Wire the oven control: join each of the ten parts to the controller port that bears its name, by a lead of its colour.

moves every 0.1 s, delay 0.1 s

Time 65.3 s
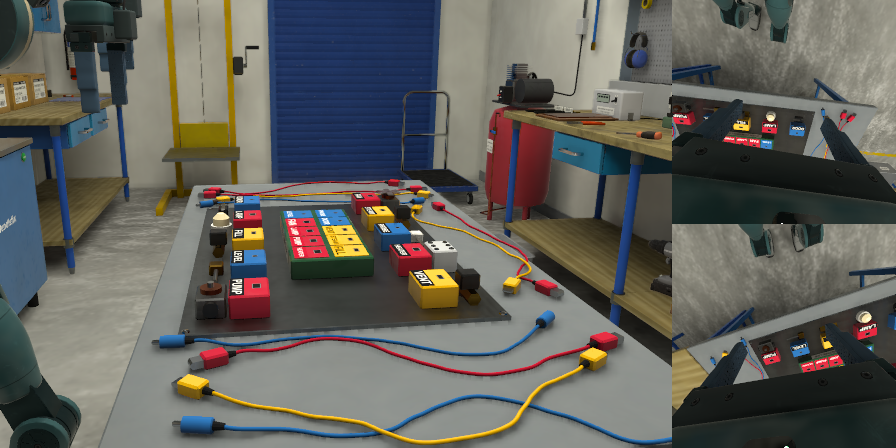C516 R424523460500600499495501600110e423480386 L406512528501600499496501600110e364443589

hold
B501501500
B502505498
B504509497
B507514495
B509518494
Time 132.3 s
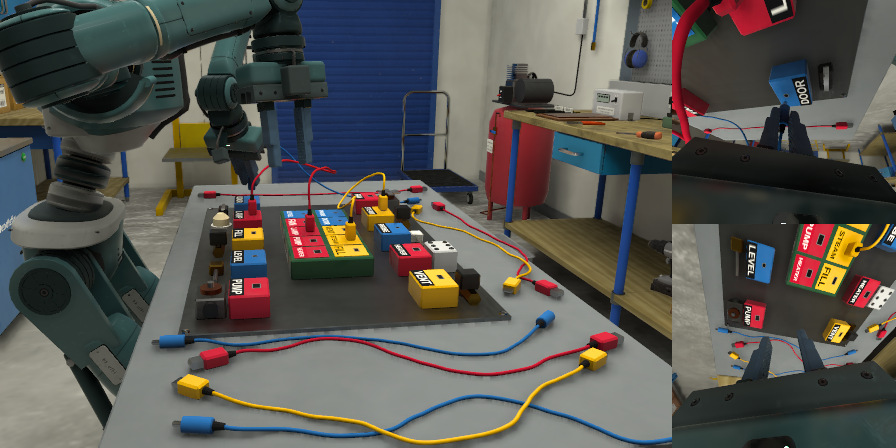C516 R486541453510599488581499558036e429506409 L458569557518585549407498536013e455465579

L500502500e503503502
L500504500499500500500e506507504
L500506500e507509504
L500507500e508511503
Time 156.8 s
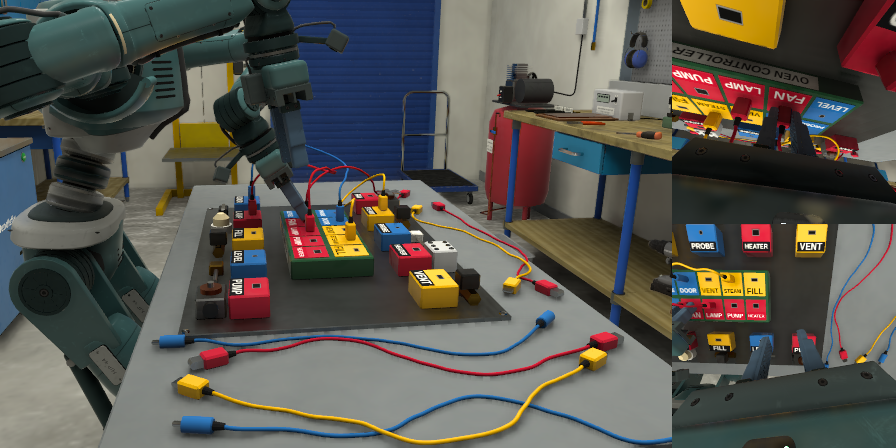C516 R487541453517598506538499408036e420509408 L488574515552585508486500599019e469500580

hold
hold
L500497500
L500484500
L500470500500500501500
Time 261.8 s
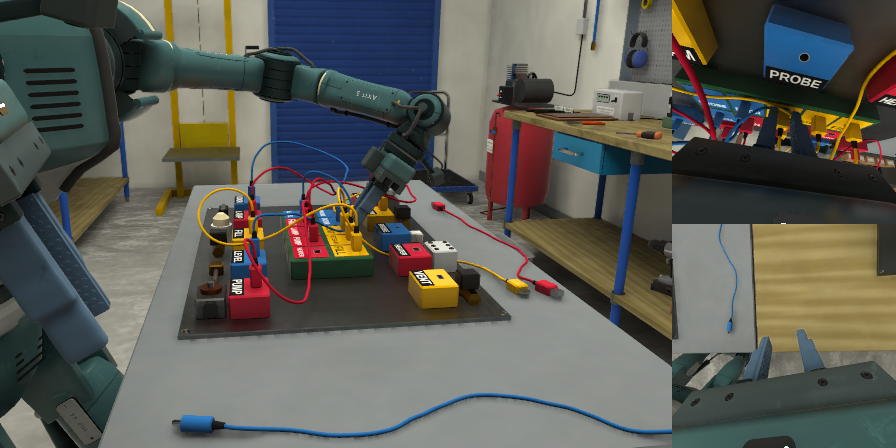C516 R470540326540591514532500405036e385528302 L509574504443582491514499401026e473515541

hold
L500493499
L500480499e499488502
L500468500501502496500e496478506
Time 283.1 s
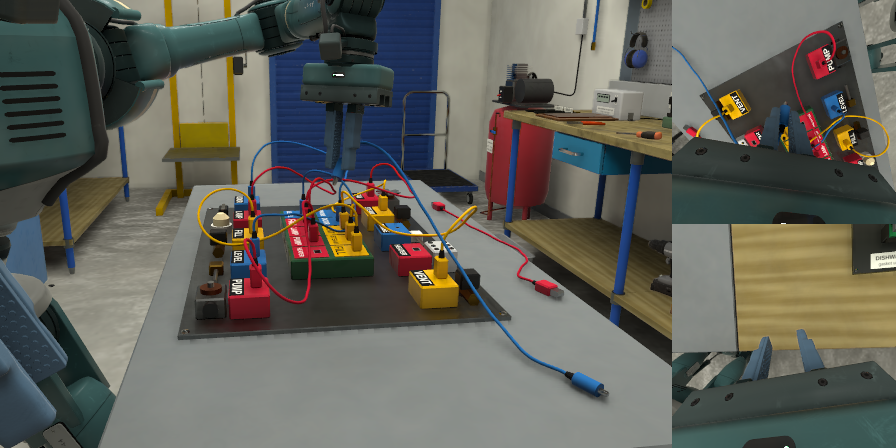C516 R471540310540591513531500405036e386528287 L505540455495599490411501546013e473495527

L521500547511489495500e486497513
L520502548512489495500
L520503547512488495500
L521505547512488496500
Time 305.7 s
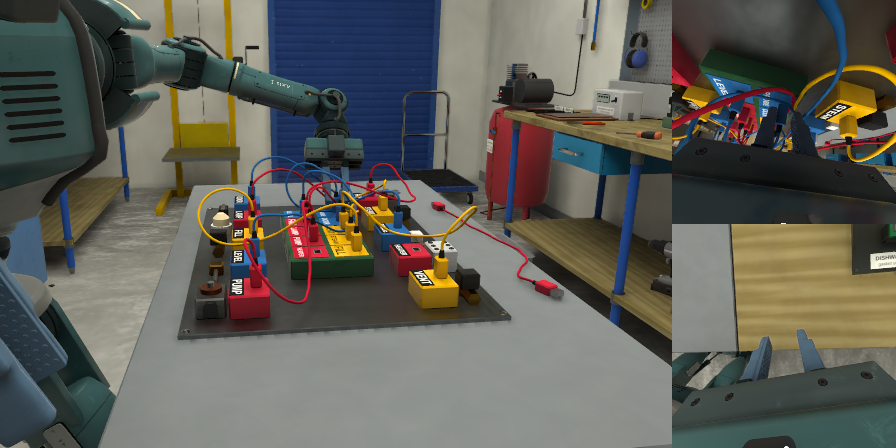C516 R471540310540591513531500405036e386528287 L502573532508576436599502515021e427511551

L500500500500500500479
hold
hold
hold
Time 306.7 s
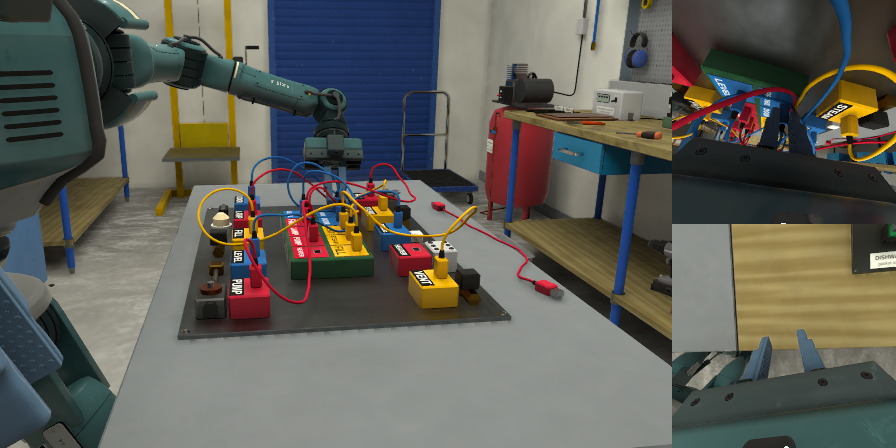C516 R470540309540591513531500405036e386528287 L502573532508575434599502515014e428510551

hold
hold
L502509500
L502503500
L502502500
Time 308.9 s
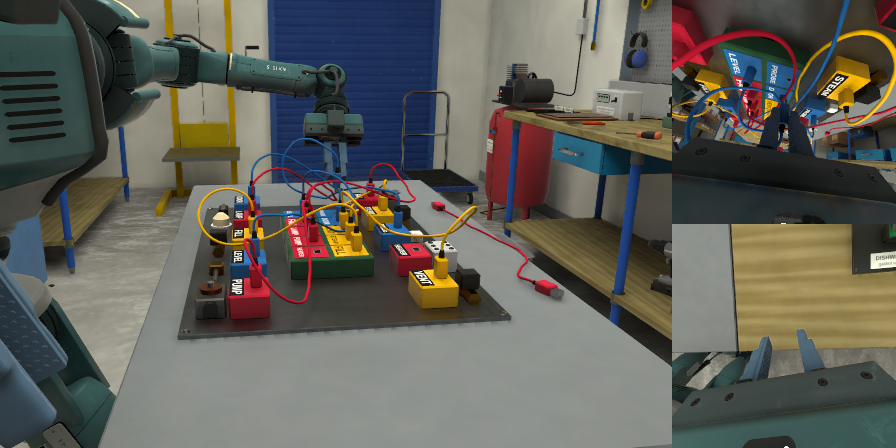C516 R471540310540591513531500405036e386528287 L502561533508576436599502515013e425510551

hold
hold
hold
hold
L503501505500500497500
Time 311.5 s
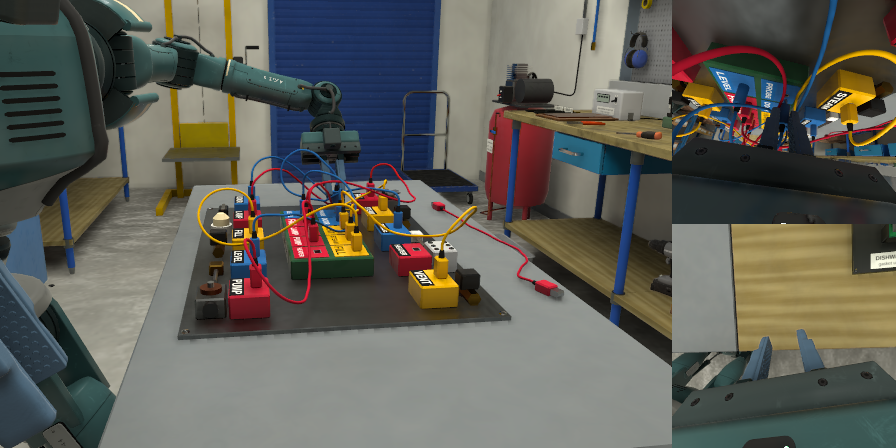C516 R471540310540591513531500405036e386528287 L502569532512576436599497516013e423510551

L499503501
L499506500
L500511500
L500513500
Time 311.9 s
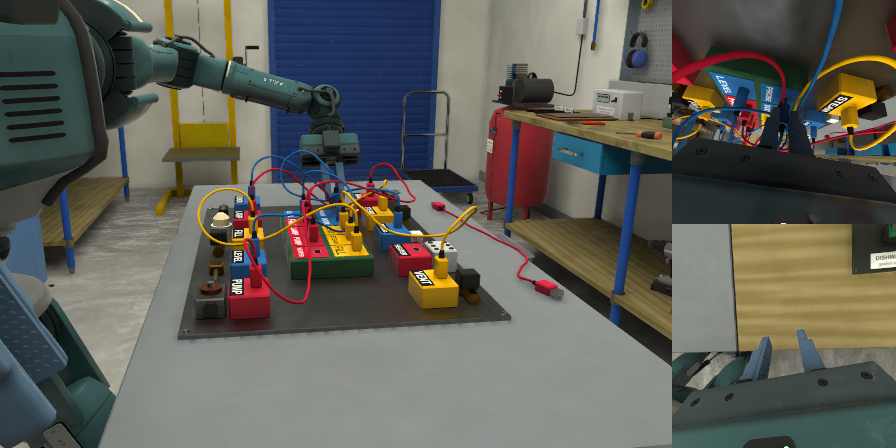C516 R471540310540591513531500405036e386528287 L501572532513575435599497516014e424510551

L500511500
hold
hold
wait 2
L500508499
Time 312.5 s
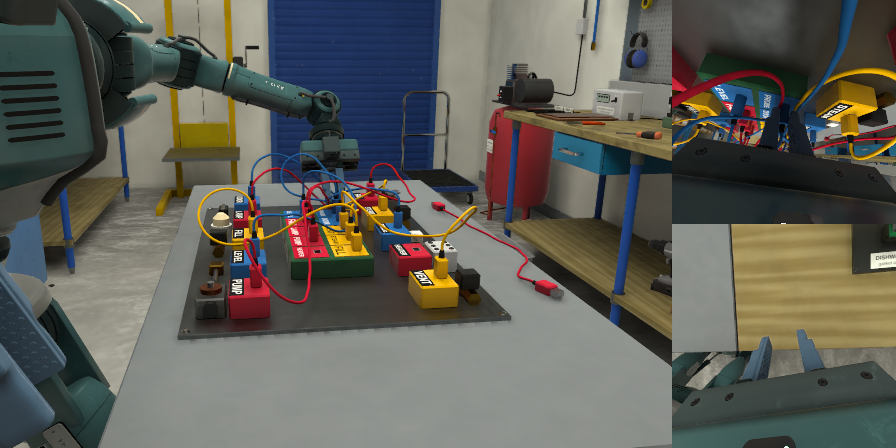C516 R470540310540591513531500405036e386528287 L501573532513575435599497516013e425510551

L500512499
L499513499
hold
hold
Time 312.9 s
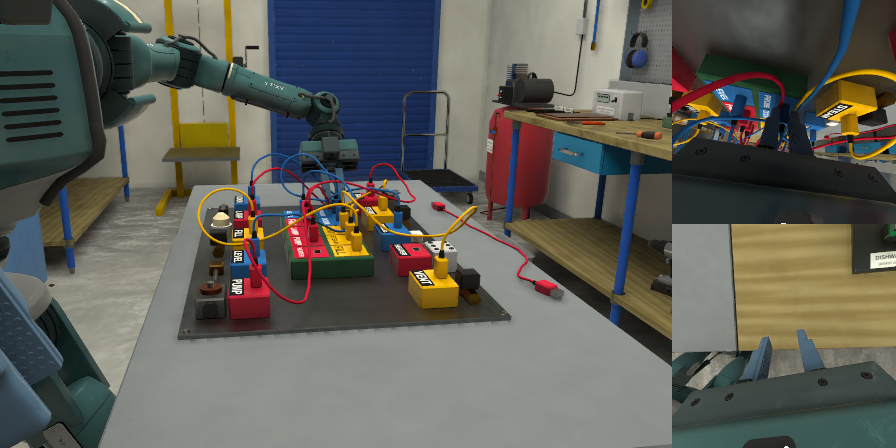C516 R470540310540591513531500405036e386528287 L501574532514574434599496516013e425510551

hold
L500506499
L500500499
L500499499
hold
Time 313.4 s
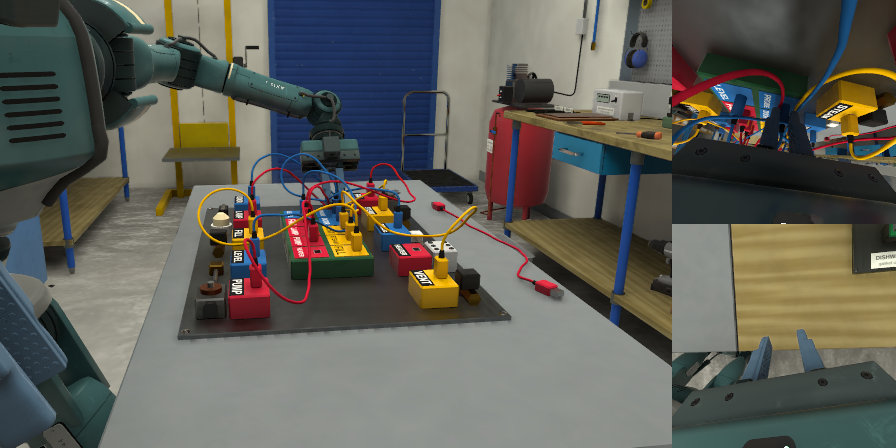C516 R471540310540591513531500405036e386528287 L501573532512575435599497516013e424510551

hold
hold
L500499499500501500510
L500499499500500500508
L500500500500500500500
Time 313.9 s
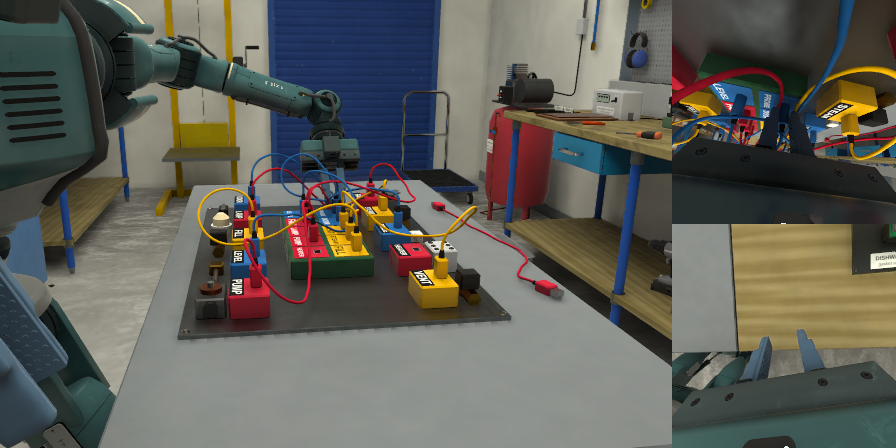C516 R471540310540591513531500405036e386528287 L501573532512575435599497515023e424510551

hold
L500495500
L500487500
L500480500504500501500
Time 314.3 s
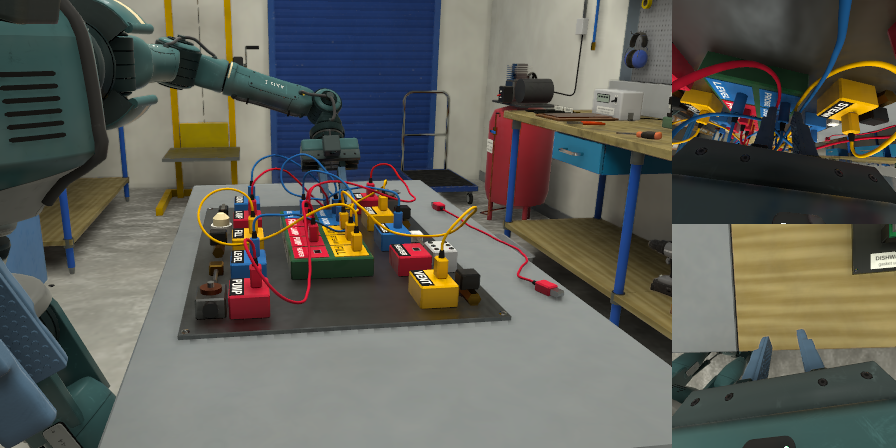C516 R471540310540591513531500405036e386528287 L501571532512575435599497515021e424510551

L500475500512501502500e492501499
L500472500517502502500e495502499
L501470500518503502500e501501500
L502469499518505502500
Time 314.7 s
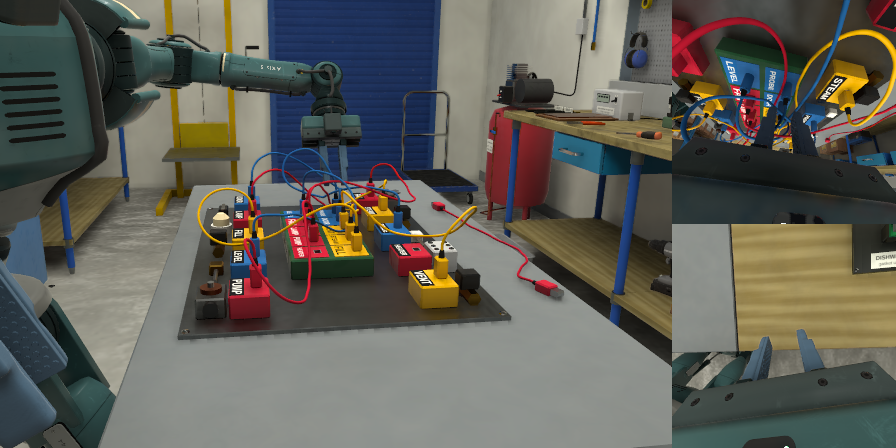C516 R471540310540591513531500405036e386528287 L501560532509586450599497513021e422510551

L504469498518507502500
L505469496517508502515
L506469495516509501500
L509471492515511500500
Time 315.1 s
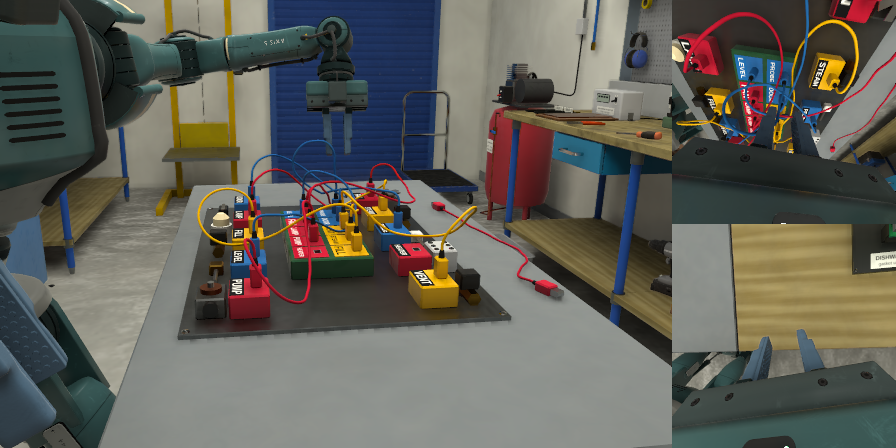C516 R471540310540591513531500405036e386528287 L503546531503597475600497502031e429508551

L513474489514512499500
L516478486514512499500
L518482483513513499500
L521486481512513498500
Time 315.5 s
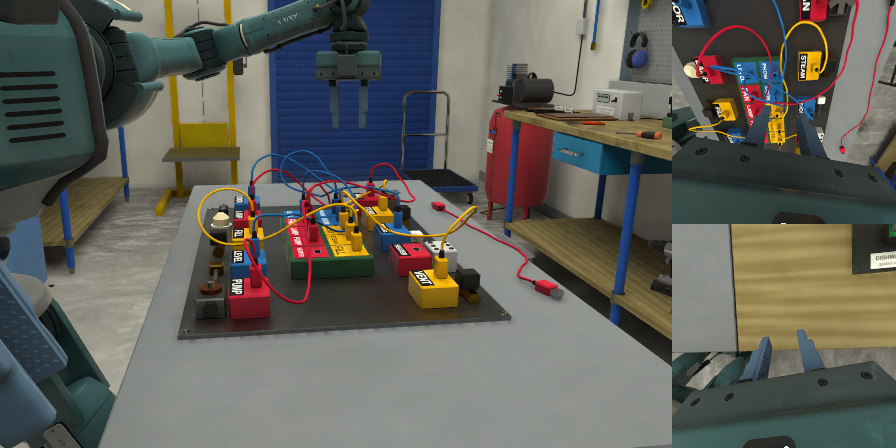C516 R471540310540591513531500405036e386528287 L509535525502600496599498483036e442505548

L522490480512514497500e526487489
L523494479511515496500e523487489
L523496478510515496500e524493488
L523499478510515496500e522495488
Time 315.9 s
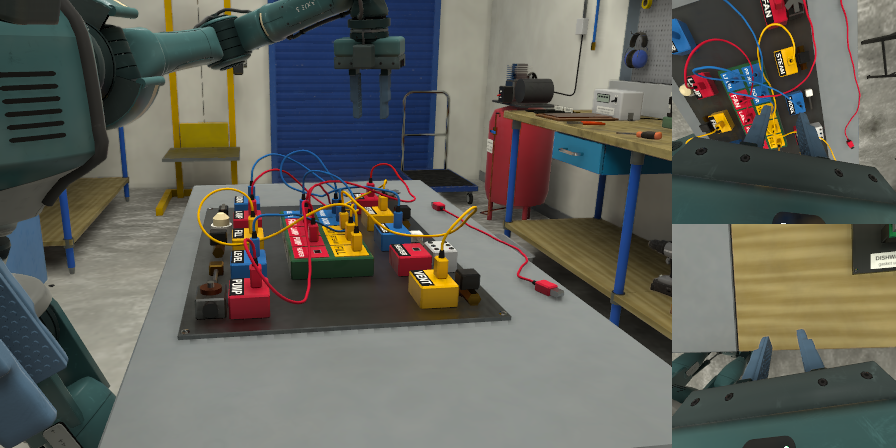C516 R471540310540591513531500405036e386528287 L519531516508599513592498462036e453500542

L523501479509515495500
L523501479508516494500
L523503478508516494500
L523504478507516494500
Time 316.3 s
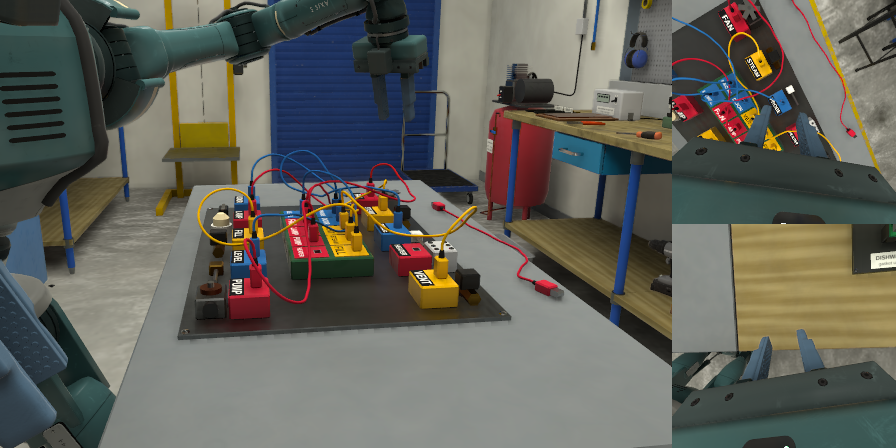C516 R471540310540591513531500405036e386528287 L529531507520595524581498441036e462498537

L523505479506516494500
L523506479506517494500
L523507479506517494500
L517505484504513495500
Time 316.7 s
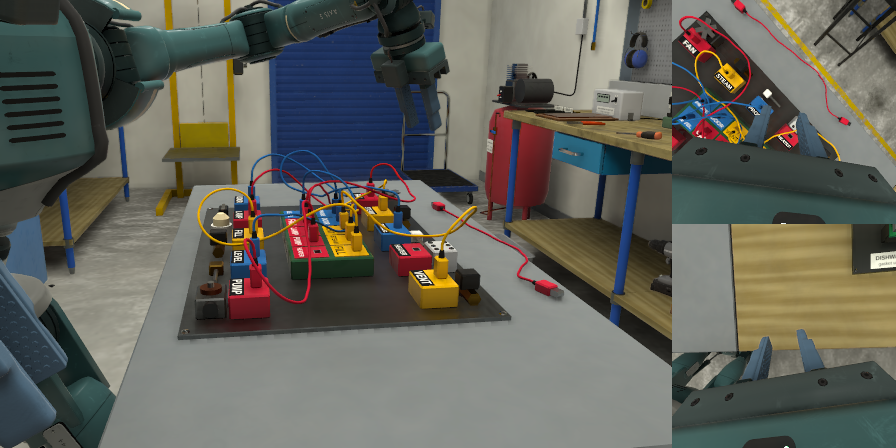C516 R471540310540591513531500405036e386528287 L538533498532591526565499424036e466498534

L508502492
L501500498500501499500
L500500501
hold
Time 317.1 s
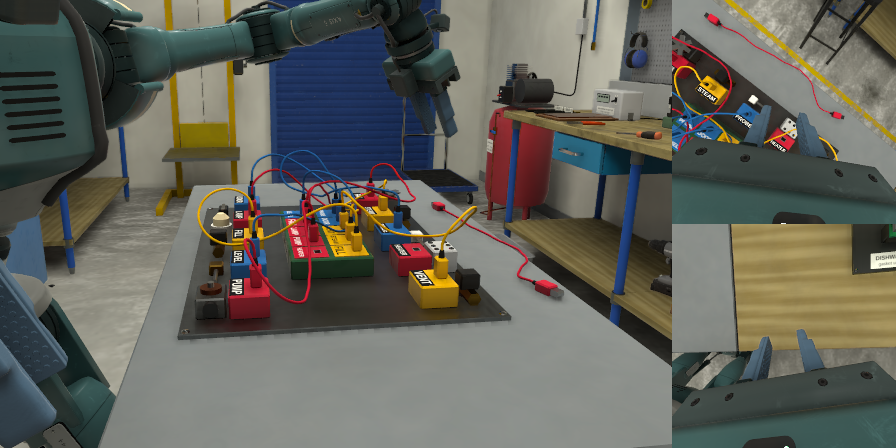C516 R471540310540591513531500405036e386528287 L543534494540588526556499417036e468498532

L505502496501504498500
L514506487502511496500
L520509480503516494500
L522510479503517493500
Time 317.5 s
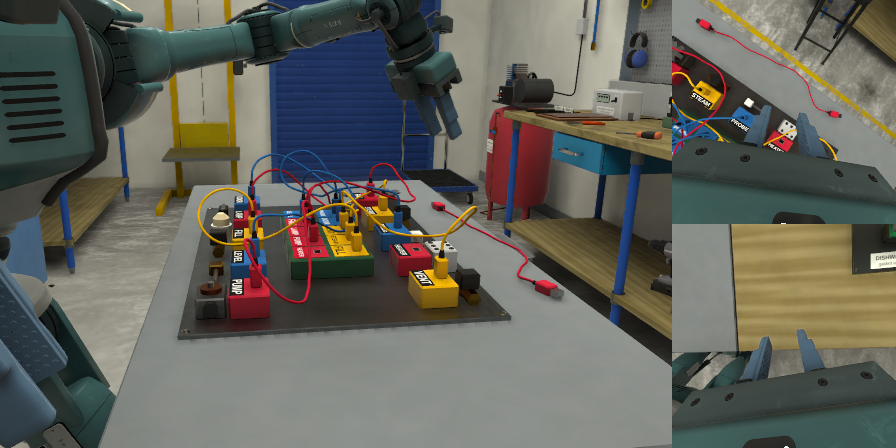C516 R471540310540591513531500405036e386528287 L546535491544587524549499413036e469499531

L522511479503517493500
L521512480502517493500e505504496
L521512479502518493500e504505497
L520513480501518493500e504508497
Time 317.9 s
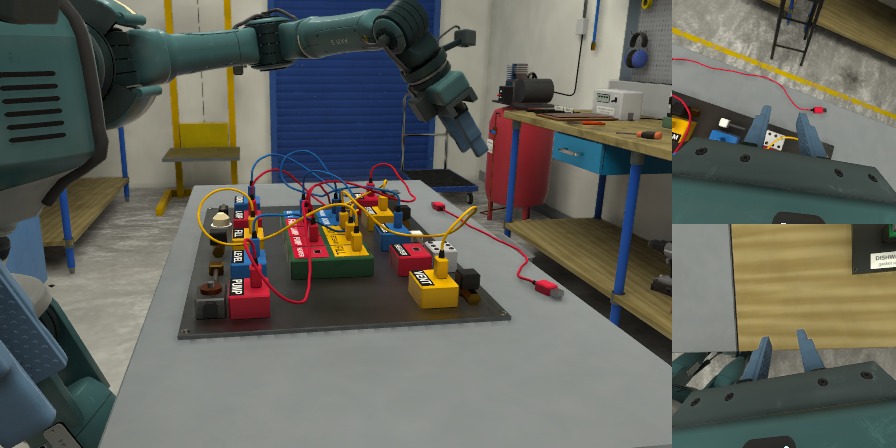C516 R471540310540591513531500405036e386528287 L557541481559579512522499402036e473502529

L520515481500518494500e503509498
L519516481500518494500e503507497
L518517481500518493500e503508497
L518517482499518494500e504513497
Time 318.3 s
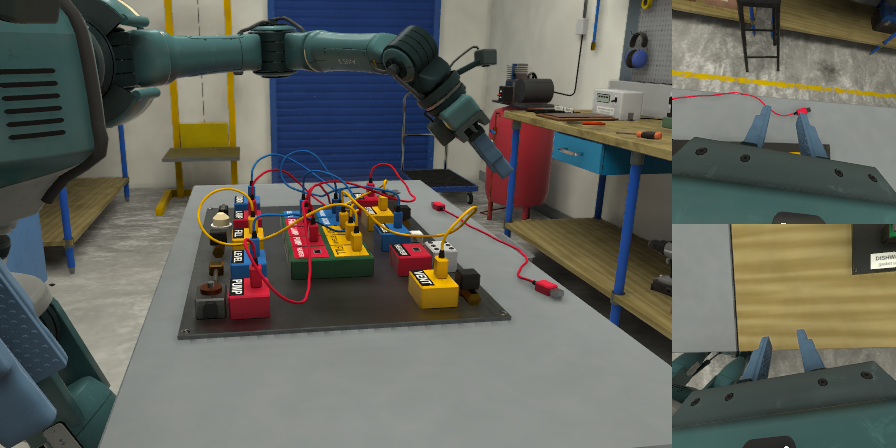C516 R470541310540591513531500405036e386529287 L565548472568573496494500400036e474506527

L518519483498518494500e504512497
L516521484498517494500
L514524485498518495500
L513525486498519495500
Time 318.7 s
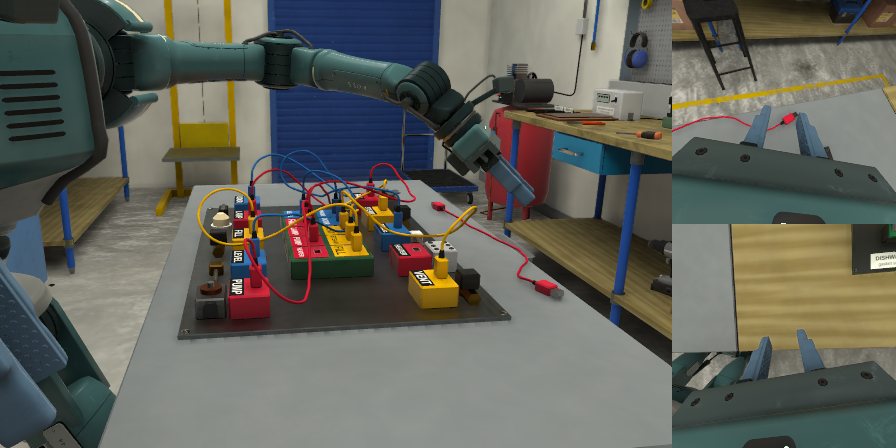C516 R471540310540591513531500405036e386528287 L572555466570567478471499404036e476510526

L511525489498518495500
L508523492498517495500
L506521494497516495500
L505519496497516496500e499533493
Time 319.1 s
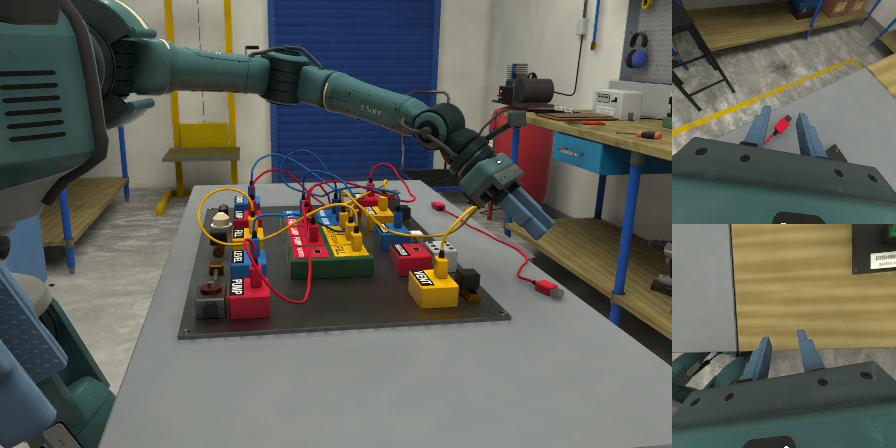C516 R471540310540591513531500405036e386528287 L578567460565561455443500418036e478519522

L503518496497517496500
L501516498497518496500
L500512498497517496500
L499507499498511497500
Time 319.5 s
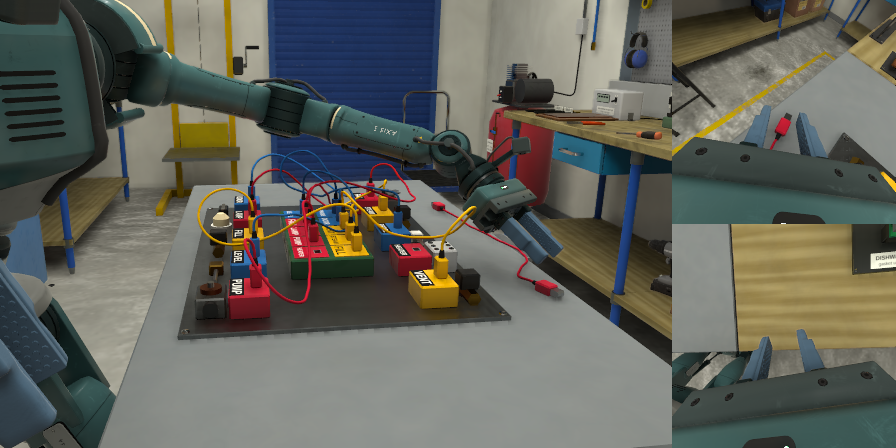C516 R471540310540591513531500405036e386528287 L579575459555555437425499434036e478533516

hold
hold
hold
hold
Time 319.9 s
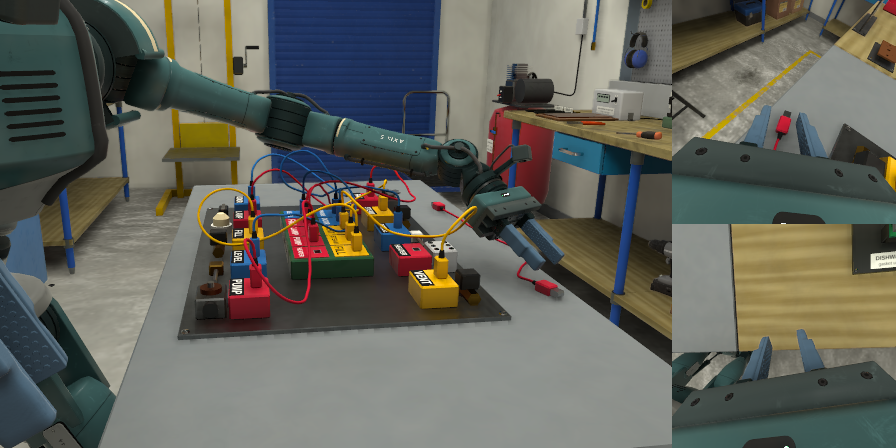C516 R471540310540591513531500405036e386528287 L579576459552553433421500439036e479534515

hold
hold
L500510496500500500497
L499519493
L499520495500499500500
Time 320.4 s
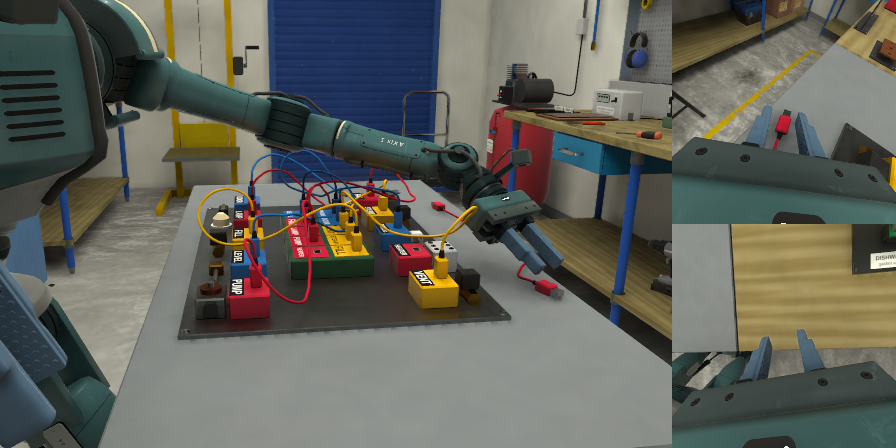C516 R471540310540591513531500405036e386528287 L578579458551553433420500439033e479535515

L500515499
L500510499
L500506499
hold
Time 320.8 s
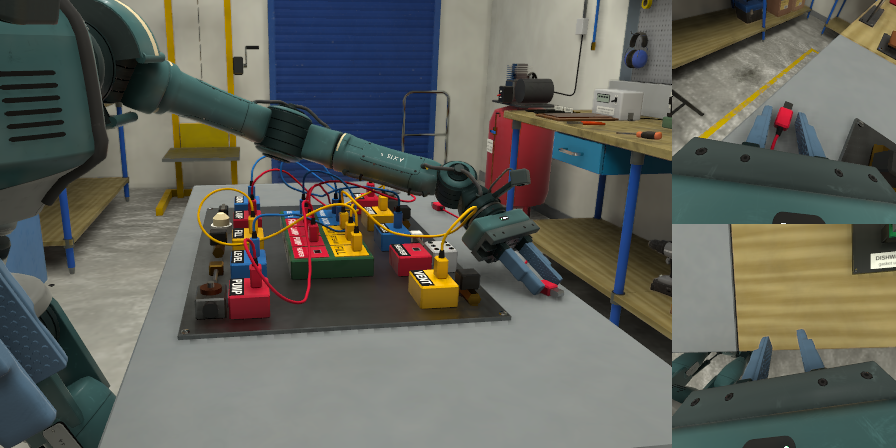C516 R471540310540591513531500405036e386528287 L578585457552553433421500439033e479538512

hold
L500502501500500501467
hold
hold
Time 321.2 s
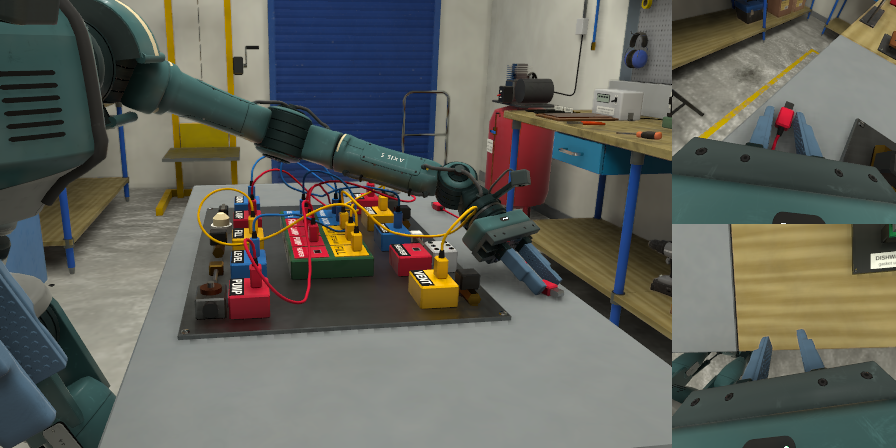C516 R471540310540591513531500405036e386528287 L579585458552553433421500438019e479539512

hold
hold
hold
L498489498506496505500
L496475499511492510500
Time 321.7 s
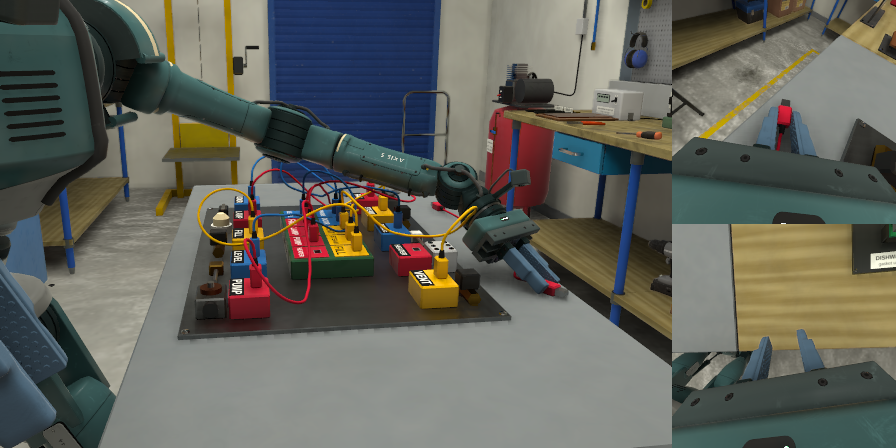C516 R471540310540591513531500405036e386528287 L579585457552554434422500438018e479535513

L494462502512490510500
L488459503511489511500
L482458504510488512500
L476459506510488513500
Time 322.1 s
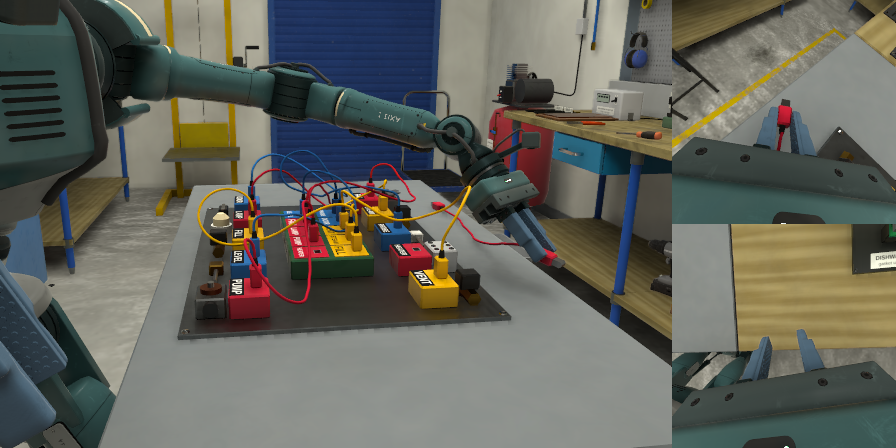C516 R471540310540591513531500405036e386528287 L574568458551572453432500426018e481515519

L470463507510489513500
L466467507509489513500
L462471508508489514500
L459474508508490514500
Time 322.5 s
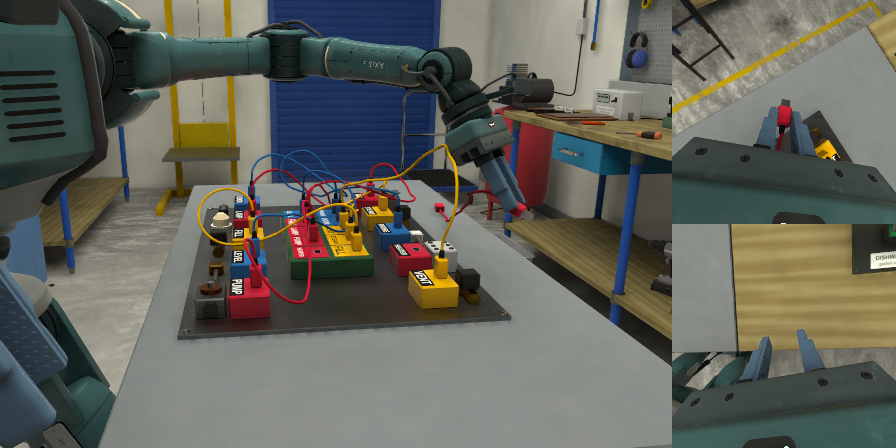C516 R471540310540591513531500405036e386528287 L561552461542586473446500416018e478502523

L457478508507490515500
L455482508507489515500
L454486508506489516500e493485504
L453489508506490516500e493487504
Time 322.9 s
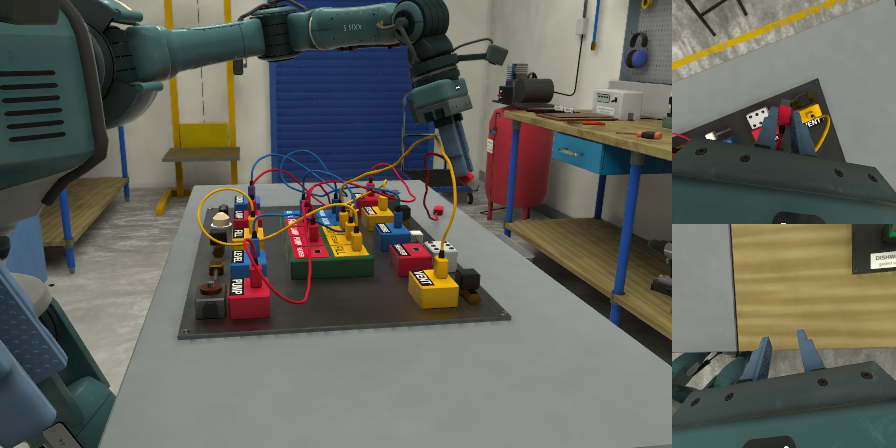C516 R471540310540591513531500405036e386528287 L542543465526596489460500408018e474495525

L451492508505490516500e492492506
L450496508504489516500e492495507
L451500509503489517500
L451505509503490517500
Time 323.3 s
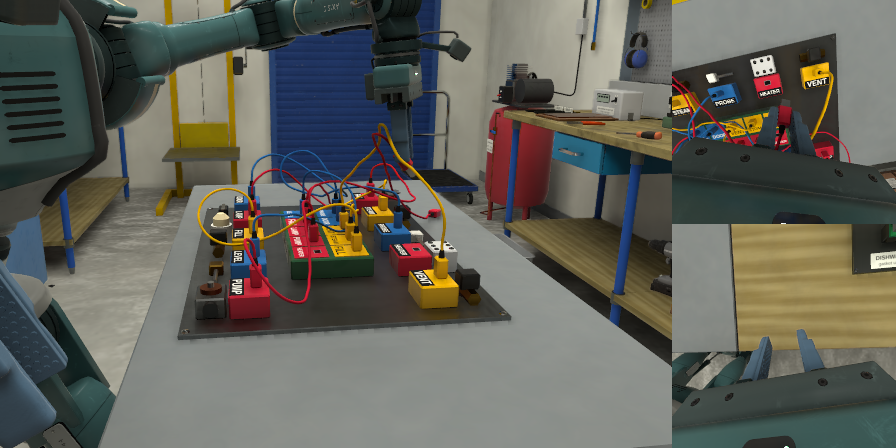C516 R471540310540591513531500405036e386528287 L521541469505600499476500403018e470492529

L453512508502490517500
L456520508502490517500
L463529507501490517500
L473536505500490517500
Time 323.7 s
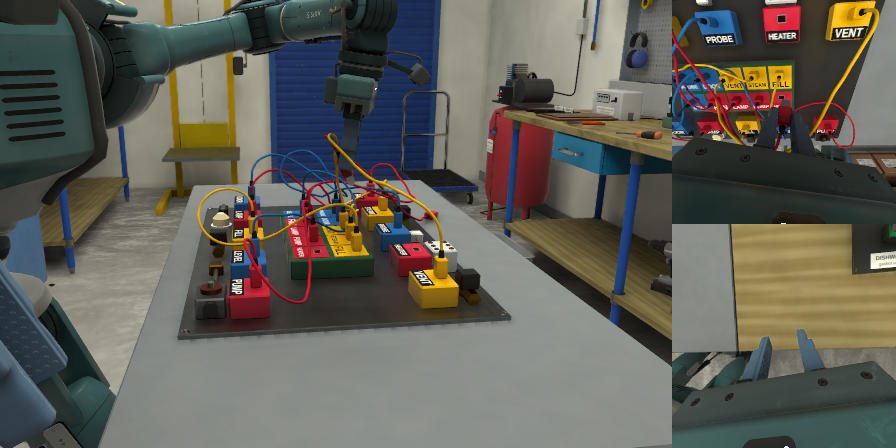C516 R471540310540591513531500405036e386528287 L501548473481598502492500400018e467497533

L484538502500489516500e503513500
L493535501500489516500
L498527500499490516500
L499520500498491514500
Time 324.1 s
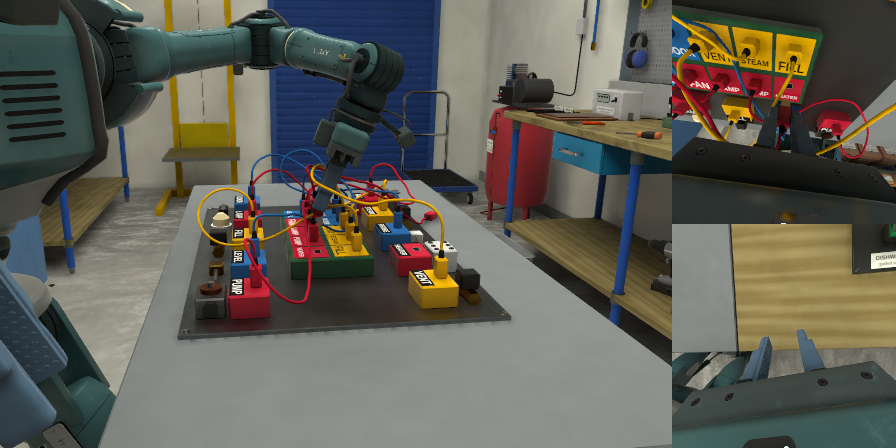C516 R471540310540591513531500405036e386528287 L495564474457590496508500400018e470503531

L500511500499494508500
L500504500
L500500500
hold
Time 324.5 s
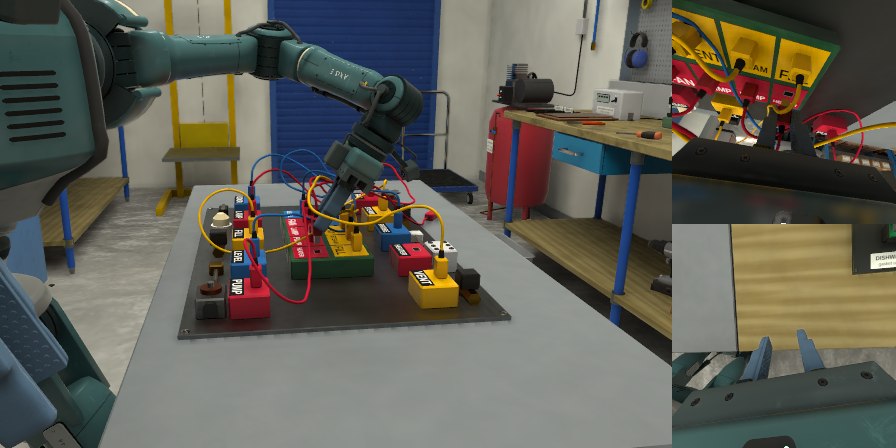C516 R471540310540591513531500405036e386528287 L495568474448585492515500401018e471505531

hold
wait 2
L501503499499500500500
L502506498
L501507499
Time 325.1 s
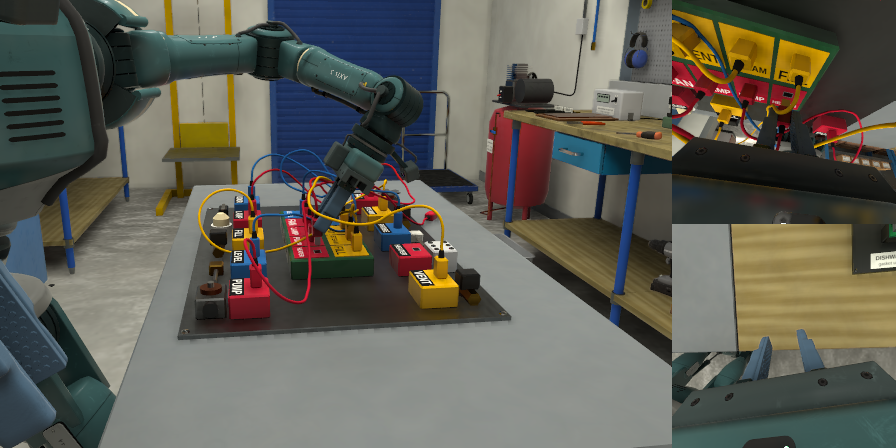C516 R471540310540591513531500405036e386528287 L495569474448585491515499401018e471505530

L500507500500500499500
L500510500
L500513500
L501510500
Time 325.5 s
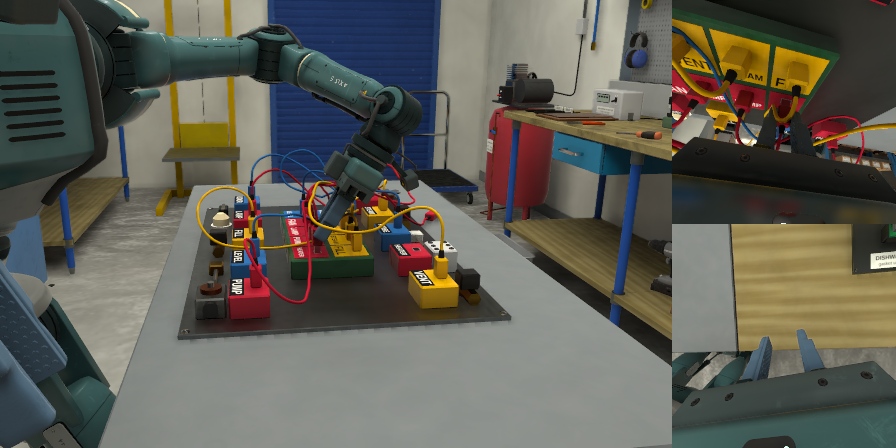C516 R470540310540591513531500405036e386528287 L495573474448585491515499401018e472507530

hold
hold
hold
hold
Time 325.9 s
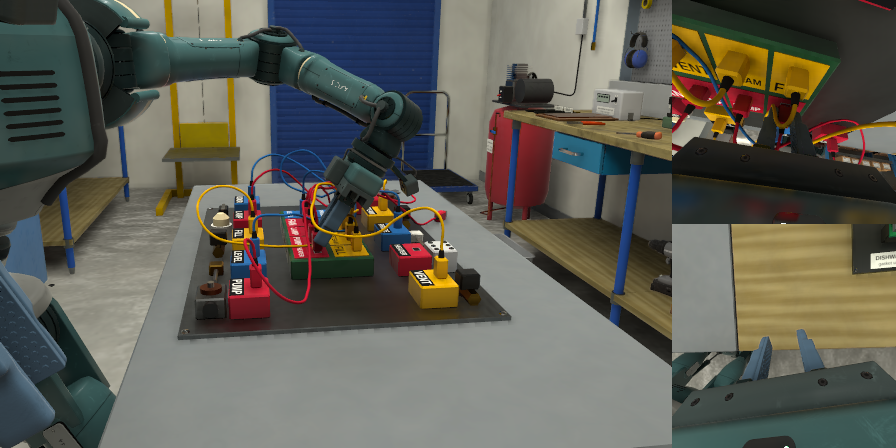C516 R470540310540591513531500405036e386528287 L495573474448585491515499401018e472507530

hold
L501510501
L501516501
L501513501
hold
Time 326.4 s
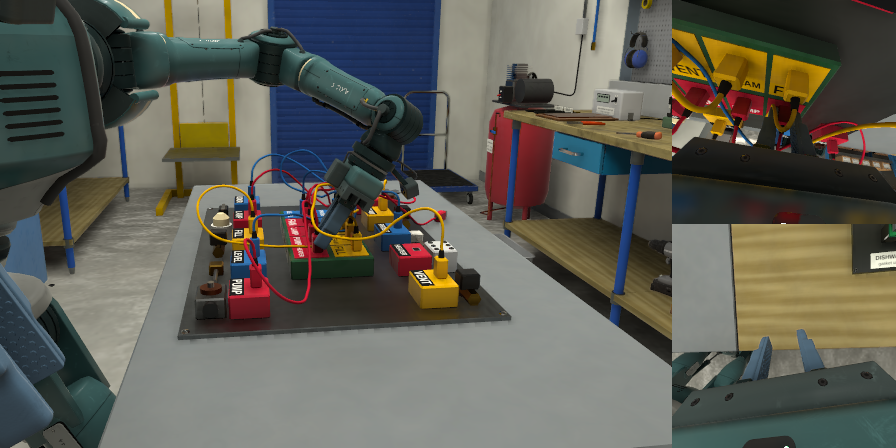C516 R470540310540591513531500405036e386528287 L495574474448585491515499401018e472508529

hold
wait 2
L501506501
L501500501
L501499501
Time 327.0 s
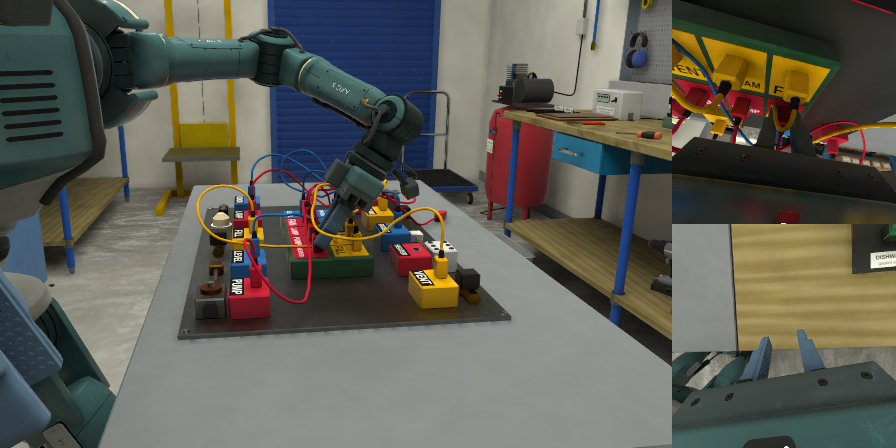C516 R470541310540591513531500405036e386528287 L495574474448585491515499401018e472508530

hold
hold
hold
L501498501500500500510
L501498501500500500507
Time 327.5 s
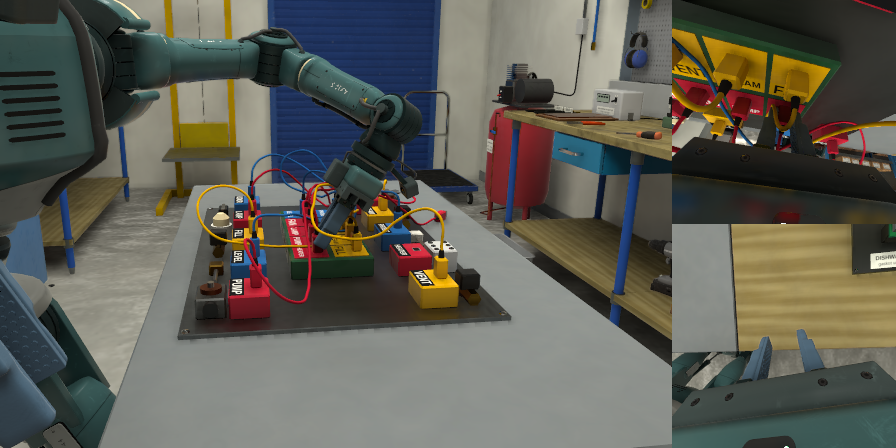C516 R471540310540591513531500405036e386528287 L495574474448585490515498401018e472508530

hold
hold
hold
hold
L501498500
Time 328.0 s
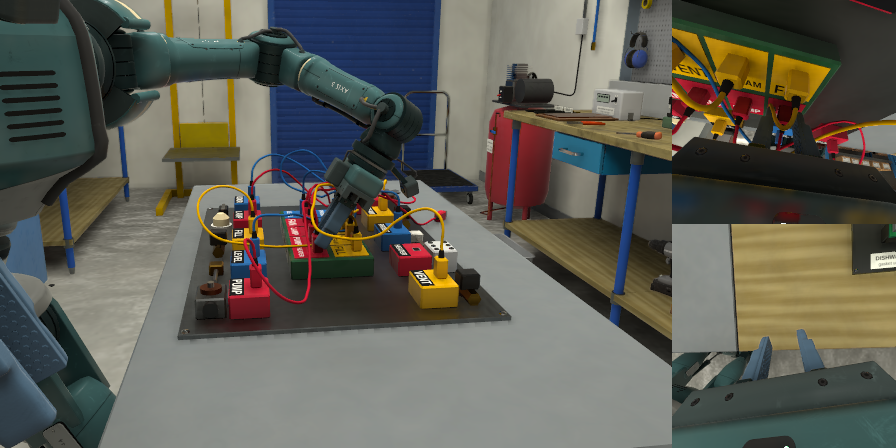C516 R471540310540591513531500405036e386528287 L495574474448585491515498401025e472507530

L506491501
L512481502
L517473503e504487495
L520469504501500498500
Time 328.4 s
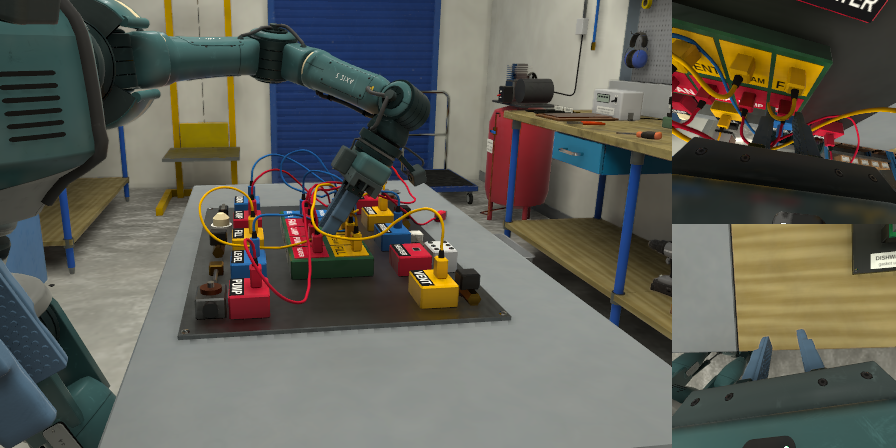C516 R471540310540591513531500405036e386528287 L500566475449585491515498401025e473504529

L521468507502499492500
L522468510502499486500
L522470514503498483500
L523472518503497482511
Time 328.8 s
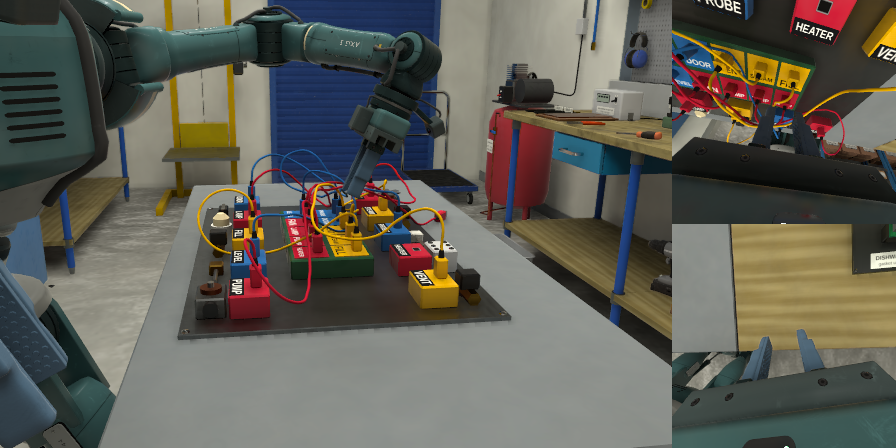C516 R471540310540591513531500405036e386528287 L509552479465593493517499401025e470498530

L523476522503496482500
L523480526504494483500
L524485529504493484500
L524488531504493484500
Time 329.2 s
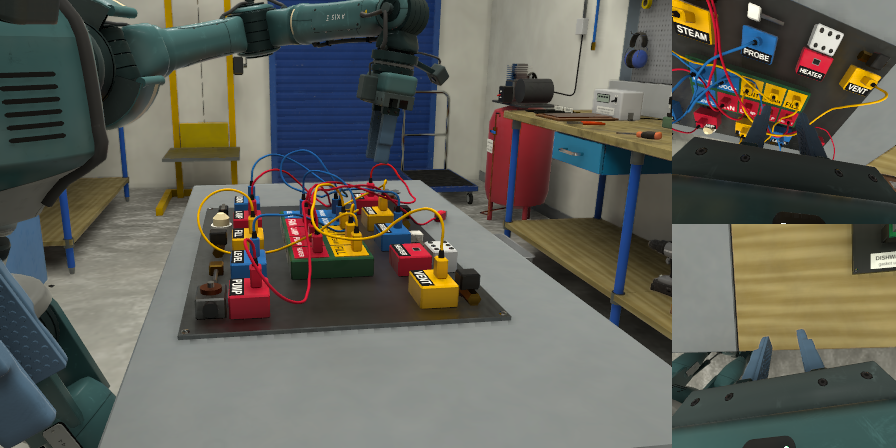C516 R471540310540591513531500405036e386528287 L520543490491600496525498403036e463496535

L522492533505492484500
L521496534506491485500
L521499535506490486500e486501509
L521501535506489487500
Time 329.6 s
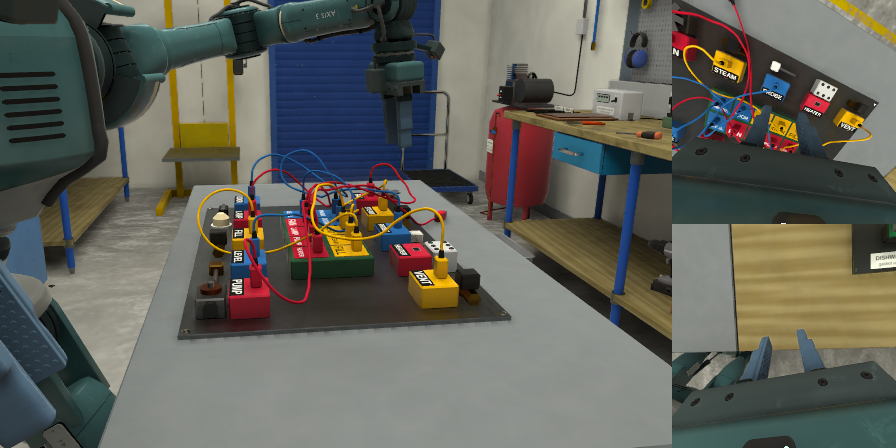C516 R471540310540591513531500405036e386528287 L530540506514599505538499407036e457497540

L520504535506488487500
L519507535507488488500
L519508535507488489500
L518510535507487489500
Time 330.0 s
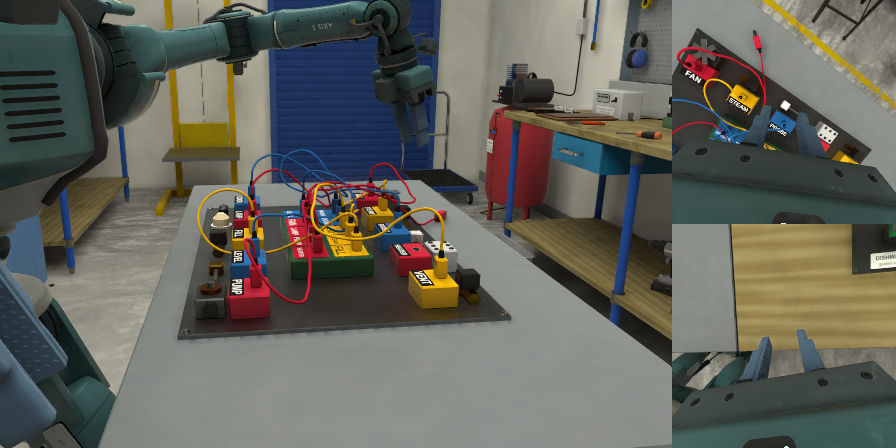C516 R471540310540591513531500405036e386528287 L538543521529594518554499416036e454499542

L517513534508486490500
L517515534508486491500
L517517532508486491500
L516519531508486492500e510503495
